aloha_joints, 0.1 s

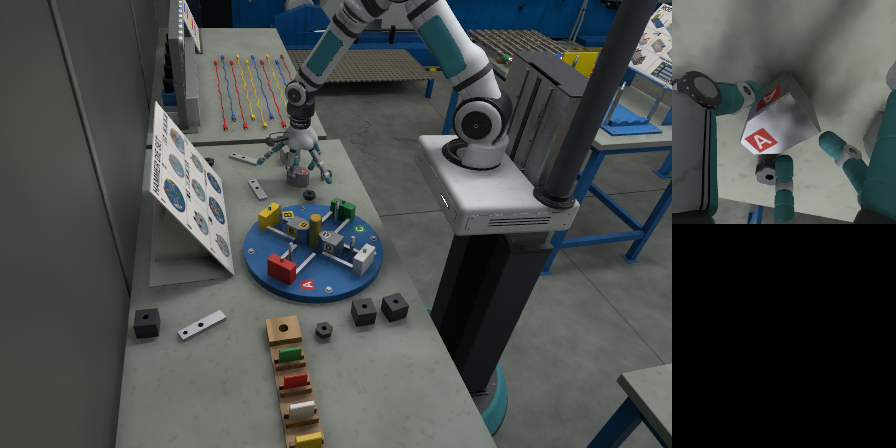R joints 36 36 112 0 31 84, 452 -285 47, 0 0 -100, -50 -86 0, 67, tips 0 -41 147, 113 -37 129, 24 34 147, -24 34 147, -113 -37 129. Torso joints 748. Base. Camera 602 956 835, -17 -76 -62, -98 16 8
[0.629, 0.637, 1.962, -0.003, 0.542, 1.472, 0.42, 0.000, -0.041, 0.147, 0.113, -0.037, 0.129, 0.024, 0.034, 0.147, -0.024, 0.034, 0.147, -0.113, -0.037, 0.129, 0.748, 0.000, 0.000, 0.000]

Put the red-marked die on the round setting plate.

[0.629, 0.636, 1.963, -0.003, 0.542, 1.472, 0.36, 0.000, -0.035, 0.147, 0.113, -0.036, 0.129, 0.021, 0.029, 0.147, -0.021, 0.029, 0.147, -0.112, -0.037, 0.129, 0.748, 0.000, 0.000, 0.000]
